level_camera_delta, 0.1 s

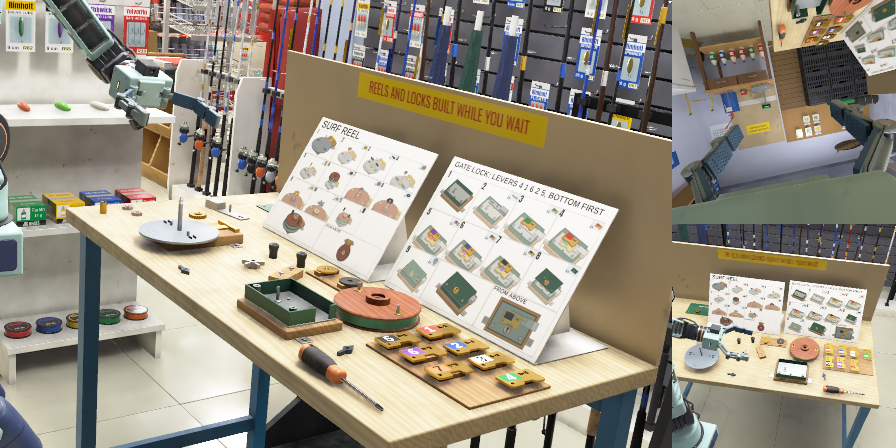R -242 288 1619, 64 24 -73, 74 7 67, 138. Base. Camera 1480, 3 27 96, 100 -9 0

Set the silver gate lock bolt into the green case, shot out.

hold
